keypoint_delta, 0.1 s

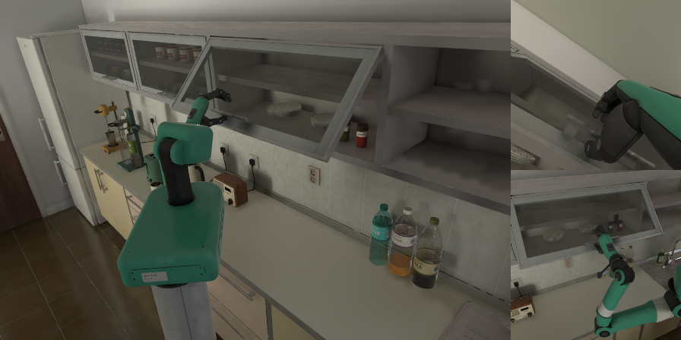R -144 375 1275, 72 24 65, 18 -97 16, 49, tips 22 24 153, 30 94 155, 6 94 154. Camera 1163, -3 45 89, 100 7 0

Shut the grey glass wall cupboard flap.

R528553526510479508499464497t499494501
